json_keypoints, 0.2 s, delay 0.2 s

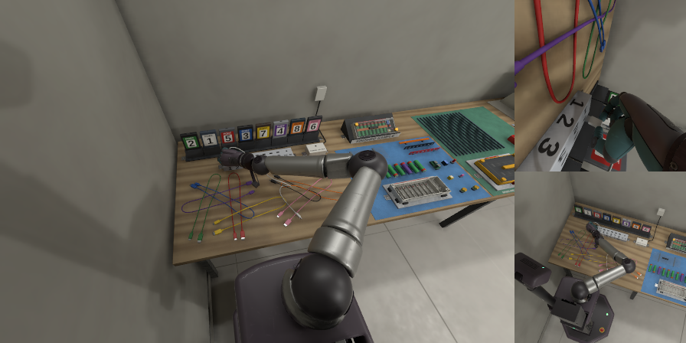R 670 146 65, 90 3 -43, -4 100 0, 4, tips 18 33 106, 18 59 108, 6 45 62, -10 42 56, -22 42 51. Base. Camera 16 138 765, 60 -12 -79, -19 -98 0
{"arm": {"points": [562.0, 141.5, 116.4, 670.7, 133.8, 64.8, 669.8, 157.3, 64.8], "thumb": [18.5, 33.4, 106.5], "index": [18.1, 59.1, 108.2], "middle": [6.0, 44.9, 62.4], "ring": [-9.9, 42.0, 56.4], "little": [-21.7, 41.6, 51.3]}, "base": [0.0, 0.0, 0.000]}

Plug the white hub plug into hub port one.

{"arm": {"points": [564.7, 142.7, 109.8, 673.8, 137.7, 59.1, 672.9, 157.7, 59.2], "thumb": [20.7, 54.8, 93.5], "index": [23.1, 38.2, 93.0], "middle": [6.0, 44.9, 62.3], "ring": [-10.4, 41.5, 56.9], "little": [-21.1, 40.7, 52.0]}, "base": [-0.1, -0.1, 0.000]}
